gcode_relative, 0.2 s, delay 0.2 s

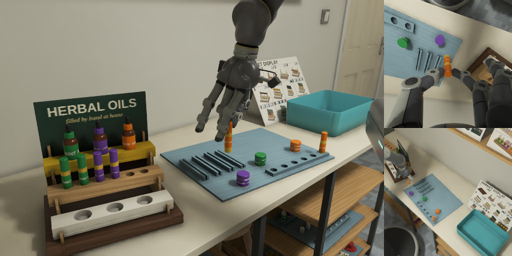R 470 -157 203, 18 -1 -98, 31 95 4, 14, tips 0 -19 175, 30 94 176, 0 18 177, -30 94 176. Base. Camera 297 629 475, 32 -89 -34, -94 -34 0

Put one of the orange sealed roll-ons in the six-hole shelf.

G91 G1 X32.1 Y35.5 Z5.3 A-0.1 B0.3 C3.1 S0.0
